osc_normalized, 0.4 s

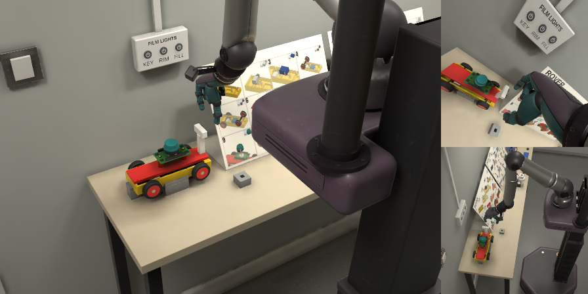R 493 56 218, 0 0 -100, 100 -2 0, 41, tips 15 8 124, 15 85 126, 6 44 74, -9 40 66, -21 39 59. Base. Camera -474 589 884, 71 -41 -57, -51 -86 -1

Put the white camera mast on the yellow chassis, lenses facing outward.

[-0.051, -0.001, 0.011, 0.000, 0.000, 0.000, 0.13, 0.000, 0.000, 0.000, 0.000, 0.000, 0.000, 0.000, 0.000, 0.000, 0.000, 0.000, 0.000, 0.000, 0.000, 0.000, 0.000, 0.000, 0.000]
